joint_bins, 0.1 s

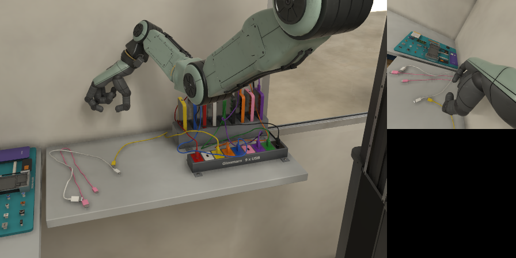R joints 63 47 53 34 -84 -53, 513 -555 1021, 1 12 -99, 99 -10 0, 20, tips 22 29 129, 23 84 130, 8 52 90, -14 48 79. Torso joints 757. Camera 285 672 1612, -2 -88 -47, -100 2 -1

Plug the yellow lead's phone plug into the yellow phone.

128 128 129 128 127 129 45 128 128 128 128 128 128 128 128 128 128 128 128 122
